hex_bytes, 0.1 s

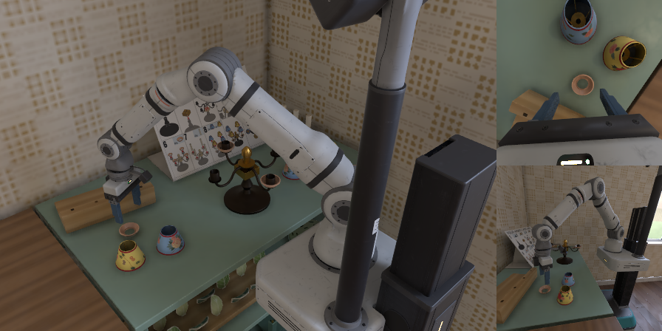R -348 847 1021, 0 100 0, -38 0 -92, 78. Base. Camera 928, 0 56 83, 100 1 0

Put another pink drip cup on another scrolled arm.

7F880585C80080080049D800800800
